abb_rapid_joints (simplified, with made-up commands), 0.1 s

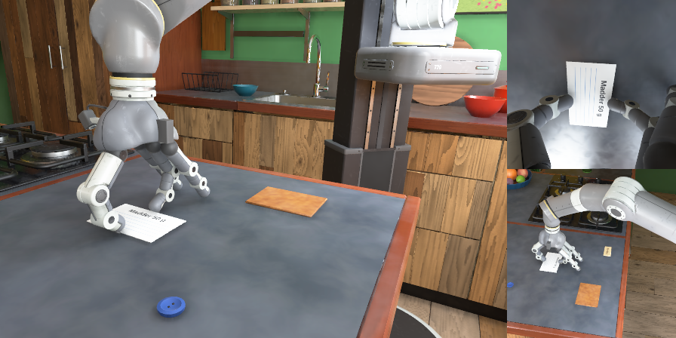R joints 57 69 -27 62 15 63 122, 301 -670 10, 2 -2 -100, -69 72 -3, 56, tips 0 -43 163, 30 125 157, 0 37 162, -30 125 157. Torso joints 910. Camera 846 -669 248, -91 30 -29, 30 95 3
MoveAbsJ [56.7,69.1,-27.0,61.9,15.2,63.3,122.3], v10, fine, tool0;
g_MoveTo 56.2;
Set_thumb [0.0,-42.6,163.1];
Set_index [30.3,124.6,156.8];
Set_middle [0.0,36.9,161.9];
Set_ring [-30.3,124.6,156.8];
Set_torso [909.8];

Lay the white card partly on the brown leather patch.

MoveAbsJ [56.8,69.7,-27.1,61.1,14.8,64.1,122.4], v40, fine, tool0;
g_MoveTo 40.6;
Set_thumb [0.0,-43.4,168.1];
Set_index [30.3,124.2,157.2];
Set_middle [0.0,31.2,160.2];
Set_ring [-30.3,124.3,157.2];
